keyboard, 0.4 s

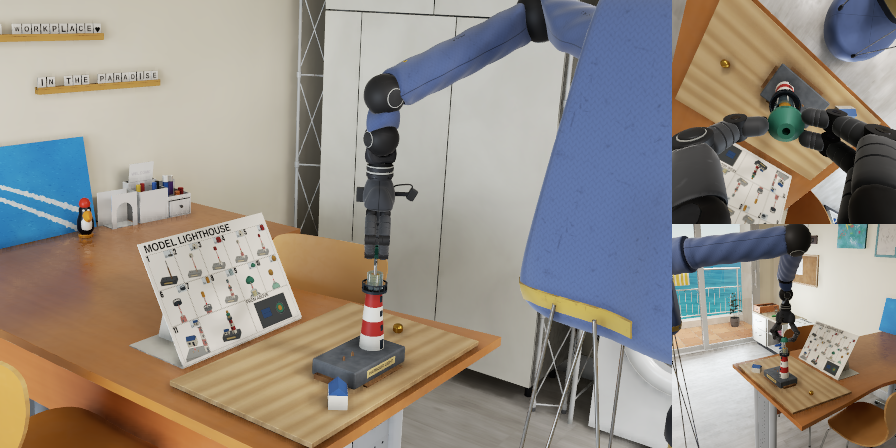R 111 557 1794, 1 100 0, -5 0 -100, 36, tips 0 -29 158, 15 29 160, -15 29 159. Base. Camera 834, 1 26 96, 100 -4 0

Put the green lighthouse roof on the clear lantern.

> f5 x15
